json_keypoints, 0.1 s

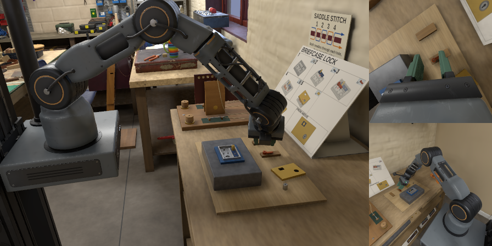R 621 -46 73, 25 57 -78, 91 -42 -1, 36. Base. Camera 268 -790 507, 13 90 -42, 98 -17 -5
{"arm": {"points": [590.8, -114.1, 167.4, 596.0, -34.3, 73.6, 646.8, -57.6, 73.3]}, "base": [0.0, 0.0, 0.000]}

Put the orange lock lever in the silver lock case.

{"arm": {"points": [593.0, -111.3, 162.3, 599.6, -31.6, 68.6, 650.0, -55.8, 68.2]}, "base": [0.2, 0.0, 0.000]}
